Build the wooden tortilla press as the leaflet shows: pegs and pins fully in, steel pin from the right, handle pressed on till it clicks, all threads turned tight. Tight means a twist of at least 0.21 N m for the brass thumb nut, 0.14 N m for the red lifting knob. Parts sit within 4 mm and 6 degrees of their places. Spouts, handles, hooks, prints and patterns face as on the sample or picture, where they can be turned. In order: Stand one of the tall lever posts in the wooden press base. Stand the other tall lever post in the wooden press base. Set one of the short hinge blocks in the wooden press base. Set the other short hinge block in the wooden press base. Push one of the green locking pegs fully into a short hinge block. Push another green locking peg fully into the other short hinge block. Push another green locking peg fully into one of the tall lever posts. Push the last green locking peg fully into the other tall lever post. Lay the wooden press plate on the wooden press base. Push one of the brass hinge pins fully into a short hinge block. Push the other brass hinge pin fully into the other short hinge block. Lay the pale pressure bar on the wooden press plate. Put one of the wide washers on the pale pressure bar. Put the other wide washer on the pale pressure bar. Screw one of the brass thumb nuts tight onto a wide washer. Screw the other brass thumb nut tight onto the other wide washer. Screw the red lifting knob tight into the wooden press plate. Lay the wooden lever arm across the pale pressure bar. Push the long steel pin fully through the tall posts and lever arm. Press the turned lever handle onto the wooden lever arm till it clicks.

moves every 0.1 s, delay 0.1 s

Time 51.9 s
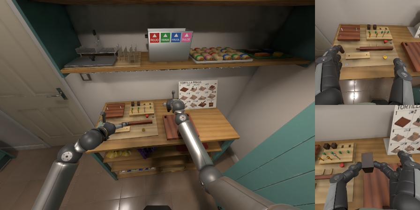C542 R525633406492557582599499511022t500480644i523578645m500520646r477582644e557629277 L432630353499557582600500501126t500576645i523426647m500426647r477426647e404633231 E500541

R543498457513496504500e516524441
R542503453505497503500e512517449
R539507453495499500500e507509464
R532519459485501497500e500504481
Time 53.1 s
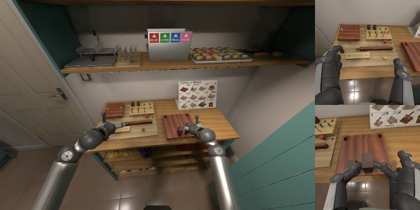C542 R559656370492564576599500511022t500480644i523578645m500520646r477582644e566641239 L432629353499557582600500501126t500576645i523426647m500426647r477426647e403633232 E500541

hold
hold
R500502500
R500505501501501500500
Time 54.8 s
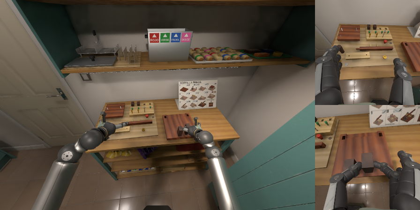C542 R559661371493563577599499510022t500480644i523578645m500520646r477582644e568641238 L432630353499557582600500501126t500576645i523426647m500426647r477426647e403633232 E500541

R501510499
R500511499
R500511499
R500511500
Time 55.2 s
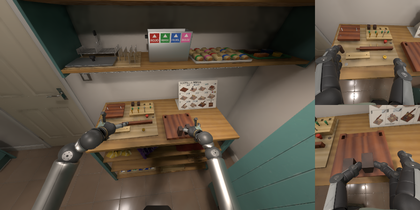C542 R559663371493562578599499510022t500480644i523578645m500520646r477582644e568641238 L432630354499557582600500501126t500576645i523426647m500426647r477426647e403633233 E500541

R501511499
R501510499
R500511499
R500511499
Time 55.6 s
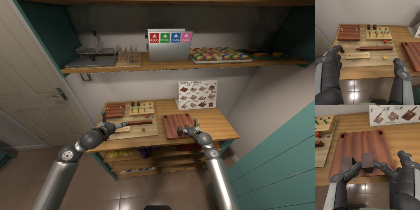C542 R559665371493562578599499510022t500480644i523578645m500520646r477582644e568641237 L432630354499557582600500501126t500576645i523426647m500426647r477426647e403633233 E500541

R500511499
R500511499
R500511499
R501511499e504499501
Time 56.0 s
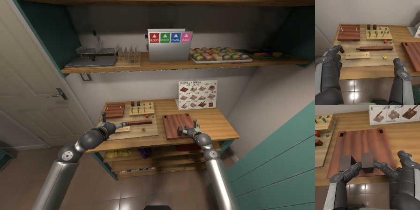C542 R559668372493562578599499510022t500480644i523578645m500520646r477582644e568641237 L432630354499557582600500501126t500576645i523426647m500426647r477426647e403633233 E500541

R501512499
hold
hold
R501510499t500516494m500474490
R501509499t500499500m500499500
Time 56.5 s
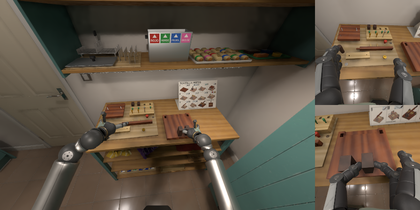C542 R559668372493562578599499510022t500480643i523578645m500520646r477582644e569641238 L432630354499557582600500501126t500576645i523426647m500426647r477426647e403633233 E500541

R502506500m500500501
R502500500m500500499
R502491498t500500499m500500499
R502486495t500500499
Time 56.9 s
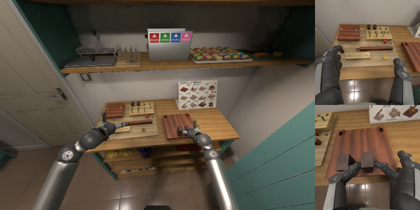C542 R559669371492563577599499510027t500477644i523578645m500522646r477582644e569641237 L432630353499557582600500501126t500576645i523426647m500426647r477426647e403633232 E500541

R502479490t500499500m500501500
R499474488t500499500m500502500
R489475494t500497501i500508496m500504501r500507496
R477480506t500496501i500514493m500504501r500512493
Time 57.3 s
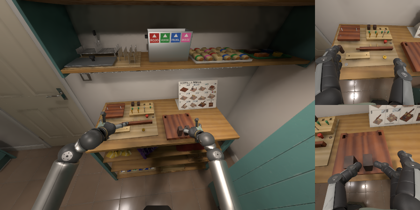C542 R559660368493563577599499510029t500476644i523578645m500523646r477582644e568641235 L432630353499557582600500501126t500576645i523426647m500426647r477426647e403633232 E500541

R462487520t500496501i500514492r500512492e501498528
R451495530499500500500t500497501i500513491m500502500r500509493e502496539
R447499533t500497501i500512491r500508494e496494545
R446499534500499500500r500508493e489491547
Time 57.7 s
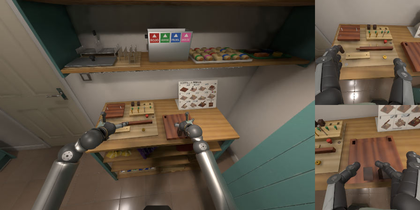C542 R541655377492564577599500510036t500473645i523595635m500527647r477595635e567641245 L432630353499557582600500501126t500576645i523426647m500426647r477426647e403633232 E500541

R446499534r500506495
R446499533i500502498
R449501531r500504496
R454504528500499500500
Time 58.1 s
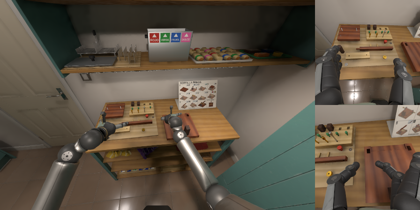C542 R518656392492564576599500511038t500471645i523602630m500527646r477600632e560636264 L432630353499557582600500501126t500576645i523426647m500426647r477426647e403633232 E500541

R467508520
R481509511e488490516
R493505503
R500501500
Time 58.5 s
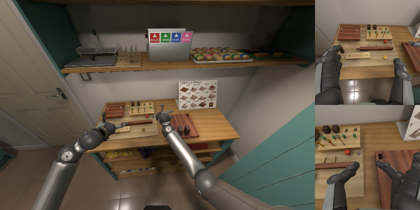C542 R505659400491564576599499512038t500471645i523602629m500527646r477600632e551630275 L432630353499557582600500501126t500576645i523426647m500426647r477426647e404633232 E500541

hold
hold
hold
B504504500
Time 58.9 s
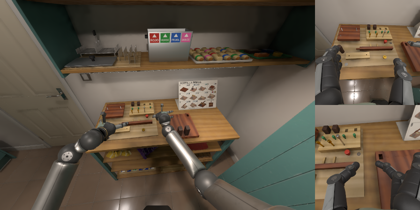C542 R505660400491564576599500512038t500471645i523602629m500527646r477600632e550630276 L432630353499557582600500501126t500576645i523426647m500426647r477426647e403633232 E500541

B512512500
B521520500
B529528501
B535535501
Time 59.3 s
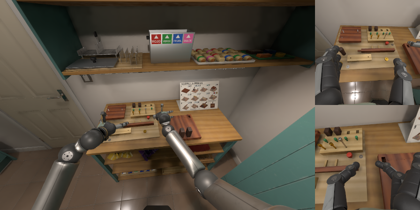C542 R504659401491564576599500512038t500471645i523602629m500527646r477600632e550630276 L431629354499557582600500501126t500576645i523426647m500426647r477426647e403633232 E500541

B540540501
B544543501
B546545502
B546546501
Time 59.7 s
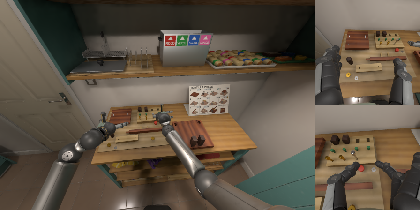C542 R505660401491564576599500512038t500471645i523602629m500527646r477600632e553630273 L432630353499557582600500501126t500576645i523426647m500426647r477426647e406633230 E500541

B545545501
B544543501
B540539501
B535534501
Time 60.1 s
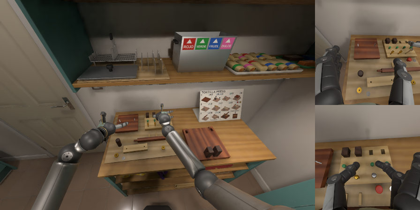C542 R505660400491564576599500512038t500471645i523602629m500527646r477600632e553630273 L432630353499557582600500501126t500576645i523426647m500426647r477426647e406633229 E500541

B528528501
R503498497500500500500 B520520501
B512512500
hold
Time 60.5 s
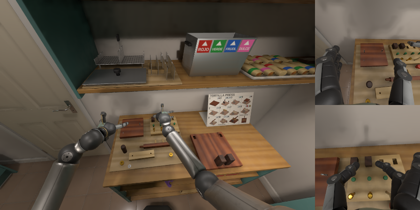C542 R506660399491564576599499512038t500471645i523602629m500527646r477600632e553630273 L433630352499557582600500501126t500576645i523426647m500426647r477426647e405633229 E500541

hold
hold
hold
hold
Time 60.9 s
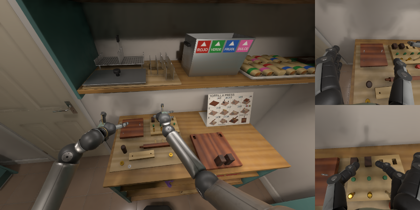C542 R505659400491564576599500512038t500471645i523602629m500527646r477600632e550630276 L432629353499557582600500501126t500576645i523426647m500426647r477426647e403633232 E500541

R498500501
hold
hold
hold
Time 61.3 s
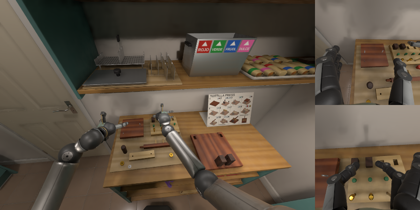C542 R505660400491564576599499512038t500471645i523602629m500527646r477600632e551630275 L432630353499557582600500501126t500576645i523426647m500426647r477426647e404633231 E500541

hold
R501504498
R502509498
R502511498
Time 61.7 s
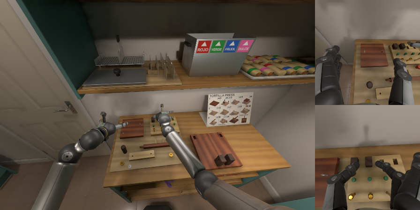C542 R505661400491564576599499512038t500471645i523602629m500527646r477600632e550630276 L432630353499557582600500501126t500576645i523426647m500426647r477426647e403633232 E500541

R503509497500500501500
R502505497
hold
hold
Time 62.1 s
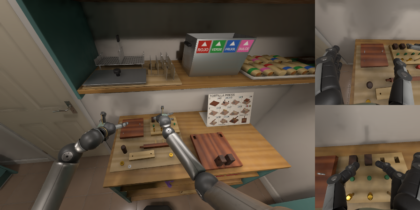C542 R506664399491564576599500512038t500471645i523602629m500527646r477600632e550631274 L432630353499557582600500501126t500576645i523426647m500426647r477426647e403633232 E500541

hold
R501504502
R501511505
R500520508
R500527511
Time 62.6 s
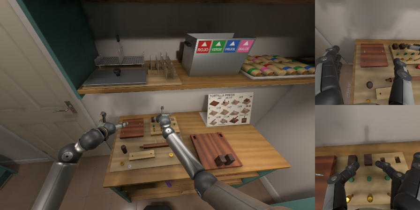C542 R506667401491564576599500512038t500471645i523602629m500527646r477600632e550630275 L432630353499557582600500501126t500576645i523426647m500426647r477426647e403633232 E500541

R499528511
R500523510t500503500m500499500r500503497
R500515507t500506500m500495500
R501508504m500492500
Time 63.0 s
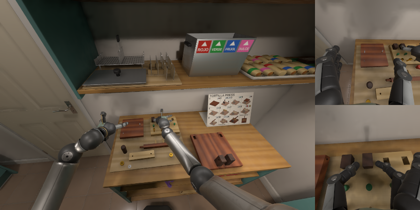C542 R505678406491564576599500512038t500471645i523602629m500527646r477600632e546627279 L432630353499557582600500501126t500576645i523426647m500426647r477426647e403633232 E500541

R501503501t500506500m500495500r500503497
R501501500t500506500m500495500
Rt500506498m500492497r500503497
Rt500518493i500496504m500473488r500501499
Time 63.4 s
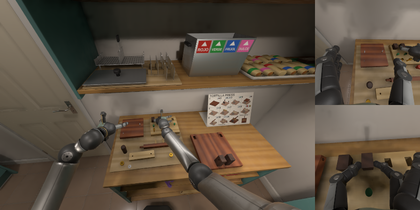C542 R505681407491564576599500512027t500477645i523602629m500522647r477599632e545626281 L432630353499557582600500501126t500576645i523426647m500426647r477426647e403633232 E500541

Rt500528486i500494505m500458476r500498502
Rt500531483i500494505m500455471r500495504
Rt500531484i500494505m500455472r500494504
Ri500494505r500494504
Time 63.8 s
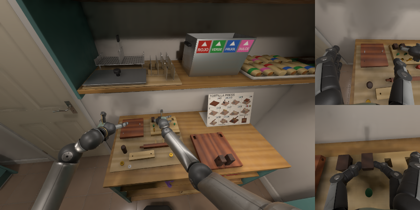C542 R505681407491564576599500512022t500480644i523597634m500520646r477596635e545625281 L432630353499557582600500501126t500576645i523426647m500426647r477426647e403633232 E500541

Ri500493505r500494504
Rr500493504
R501498499
R501494499i500496503r500495503
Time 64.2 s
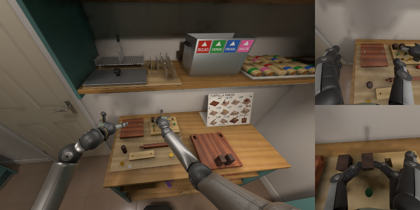C542 R505681407491564576599500512022t500480644i523590639m500520646r477588640e544625281 L432630353499557582600500501126t500576645i523426647m500426647r477426647e403633232 E500541

R501490498i500495503r500495503
R501483498e505500501
R501476499i500499500e506500501
R502469499i500499500e505500501
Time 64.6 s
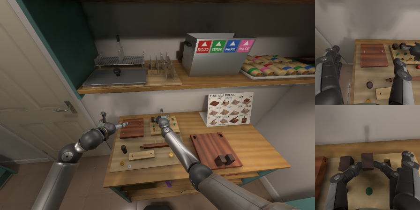C542 R505678407491564576599500512022t500480644i523585642m500520646r477582644e546626281 L432630353499557582600500501126t500576645i523426647m500426647r477426647e403633231 E500541

R503466498i500498501e504501500
R506461495i500496502e507502499
R512459491e511505496
R524463485
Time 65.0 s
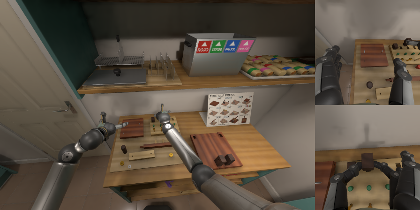C542 R506663406491564576599500512022t500480644i523583643m500520646r477581644e549627280 L432630353499557582600500501126t500576645i523426647m500426647r477426647e403633231 E500541

R535472478i500497501m500454471
R544485471
R549494468500501500500
R551498466i500498501e520515463
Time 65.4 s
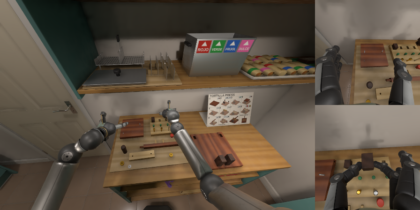C542 R519651398491564576599500512022t500480644i523579645m500520646r477581644e557633271 L432630353499557582600500501126t500576645i523426647m500426647r477426647e403633231 E500541

R551499467e515513462
R551500467e507512462
R551500467e498510464
R551499466e491507467
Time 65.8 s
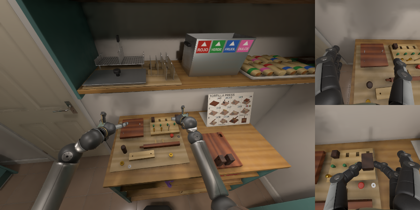C542 R541651384491564576599500511022t500480644i523577645m500520646r477581644e563639254 L432630353499557582600500501126t500576645i523426647m500426647r477426647e403633232 E500541

R550501467e486504473
R546509469e487503478
R541518473
R534530478
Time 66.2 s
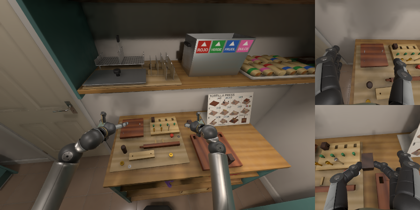C542 R563653370492564576599500511022t500480644i523577645m500520646r477581644e558641242 L432630353499557582600500501126t500576645i523426647m500426647r477426647e403633232 E500541

R526539483
R518534488500501500500
R510522492
R505510496
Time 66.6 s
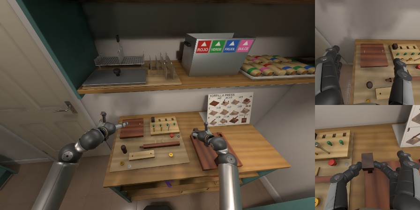C542 R574667363492564576599500511022t500480644i523577645m500520646r477581644e559642234 L432630353499557582600500501126t500576645i523426647m500426647r477426647e403633232 E500541

hold
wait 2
R500499499
hold
R499499499
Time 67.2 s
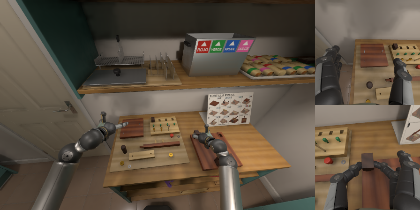C542 R575670362492564576599500510022t500480644i523577645m500520646r477581644e560642232 L432630353499557582600500501126t500576645i523426647m500426647r477426647e403633232 E500541

hold
hold
hold
R500503499
R500506499
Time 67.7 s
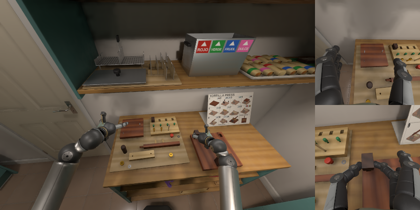C542 R575669362492564576599500510022t500480644i523577645m500520646r477581644e560642232 L432630353499557582600500501126t500576645i523426647m500426647r477426647e403633232 E500541

R500508499501500501500
R499507499
hold
R500501499500501500500
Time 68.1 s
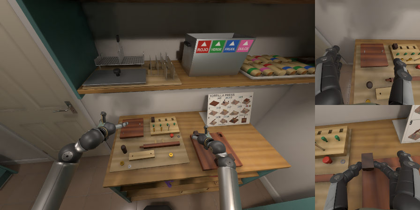C542 R575673362492564577599501510022t500480644i523577645m500520646r477581644e560642232 L432630353499557582600500501126t500576645i523426647m500426647r477426647e403633232 E500541

hold
R500499499
R500499499
R500501499
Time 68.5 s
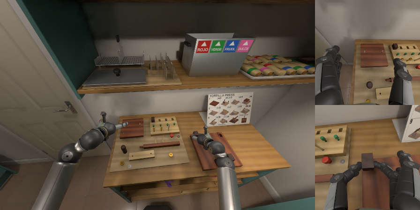C542 R575673362492564577600501509022t500480644i523577645m500520646r477581644e559642231 L432630353499557582600500501126t500576645i523426647m500426647r477426647e403633232 E500541

R500504499
R500505499
R500504499
R500506499
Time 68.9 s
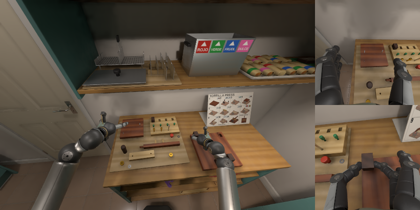C542 R575675362493564577600500509022t500480644i523577645m500520646r477581644e559642231 L432630353499557582600500501126t500576645i523426647m500426647r477426647e403633232 E500541

R500508499
R500510499
R500512500
R500512500
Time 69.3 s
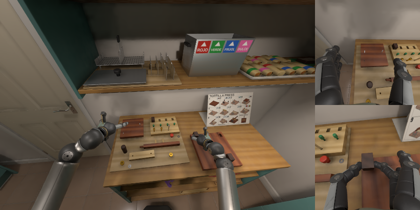C542 R575676363493563577600500509022t500480644i523577645m500520646r477581644e560642232 L432630354499557582600500501126t500576645i523426647m500426647r477426647e403633233 E500541

R500512500
R500512500
R500512499
R500512499
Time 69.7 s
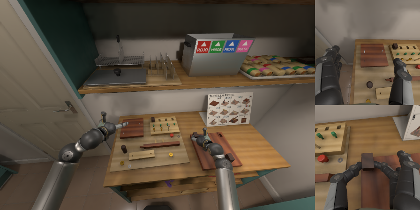C542 R575678363493563577600500509022t500480644i523577645m500520646r477581644e560642232 L432630354499557582600500501126t500576645i523426647m500426647r477426647e403633233 E500541

R500512500
R500512500
R500512500
R500513499
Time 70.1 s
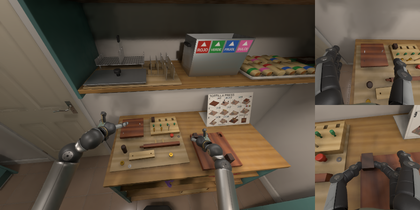C542 R575680363493563577600500509022t500480644i523577645m500520646r477581644e560642232 L432630354499557582600500501126t500576645i523426647m500426647r477426647e403633233 E500541

R500512499
R500512499t500530484m500455472
hold
hold
R501510499t500523490m500464482e504500500
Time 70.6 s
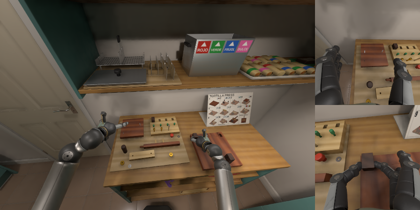C542 R575681363493562578600500509022t500480644i523577645m500520646r477581644e560642232 L432630354499557582600500501126t500576645i523426647m500426647r477426647e404633234 E500541

R501509499t500508497m500486496
R501506499t500499500m500499500
R501502499m500500501
R502496498m500500499
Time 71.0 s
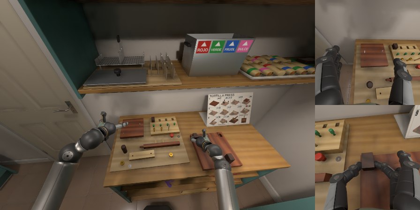C542 R575681363493563577600500509025t500479644i523577645m500522646r477581644e561642231 L432630354499557582600500501126t500576645i523426647m500426647r477426647e403633233 E500541

R502490495t500499500m500500499
R503481489t500498500m500501499
R503475484
R502479485t500498500i500505498r500504498
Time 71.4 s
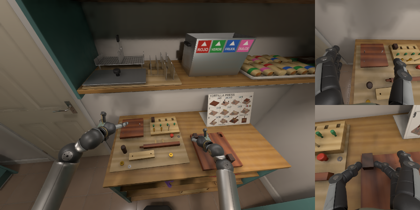C542 R575677360493564577600500509028t500477644i523577645m500523646r477581644e560642229 L432630353499557582600500501126t500576645i523426647m500426647r477426647e403633232 E500541

R501486490t500498500i500514492r500512493
R501493495t500498501i500515491m500501501r500516490
Rt500498501i500513492r500513491
Ri500513491r500508493
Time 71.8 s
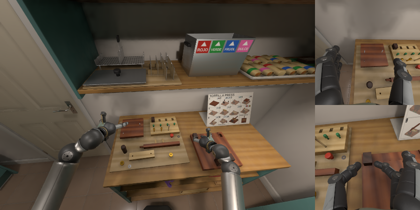C542 R576671356493564577600501509031t500475644i523588640m500524646r477592638e560642227 L432630353499557582600500501126t500576645i523426647m500426647r477426647e403633232 E500541

Ri500510493r500507494
R500499499i500506495r500504497
R498498501i500503497
R492496507501499501500r500504496e504500505
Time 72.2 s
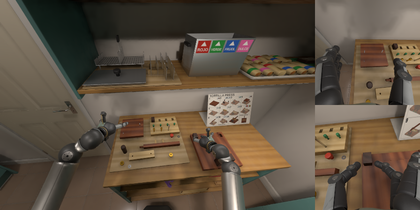C542 R576671356492564577600501509033t500474645i523601631m500525647r477599633e560642226 L432630353499557582600500501126t500576645i523426647m500426647r477426647e403633232 E500541

R483494515501499502500i500503497e506501510
R475490522501499502500i500504496e506501516
R467487527501499503500e506500521
R460485529501498503500i500503498e508499524
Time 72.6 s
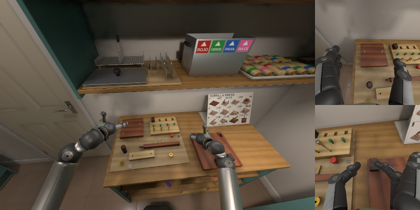C542 R569668362490563577599503511033t500474645i523600632m500525647r477602629e561642231 L432630353499557582600500501126t500576645i523426647m500426647r477426647e403633232 E500541

R454484530501498503500e509498528
R451484528500498502500e509498530
R449484525500498501500e510496532
R450486521e511494532
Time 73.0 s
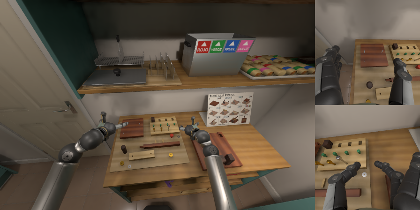C542 R550662375485562577599507513033t500474645i523602630m500525647r477603629e565641242 L432630353499557582600500501126t500576645i523426647m500426647r477426647e403633232 E500541

R454490515499499500500e511493531
R458493511499500499500e510492530
R466496507499500498500e509491528
R472499504499500497500e509491525
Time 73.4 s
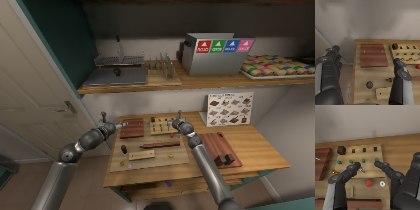C542 R529658383485563576599507514033t500474645i523602629m500525647r477603629e569638255 L432630353499557582600500501126t500576645i523426647m500426647r477426647e403633232 E500541

R479501502500501496500e507492521
R485502501500501497500e506493518
R491501500500501498500e505494514
R495501499500501498500e503495510
